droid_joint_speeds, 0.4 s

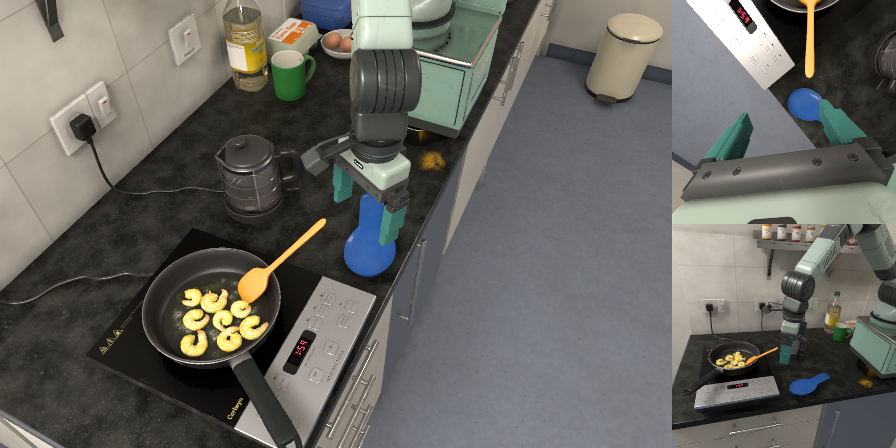R joints 0 41 21 95 -24 47 -121, 511 92 1126, 5 -5 -100, -44 -90 3, 94. Camera 1011 296 1713, -59 -30 -75, -44 90 -1

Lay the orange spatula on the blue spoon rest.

[-0.22, 0.01, -0.61, -0.06, 0.16, -0.26, 0.17, 0.00]
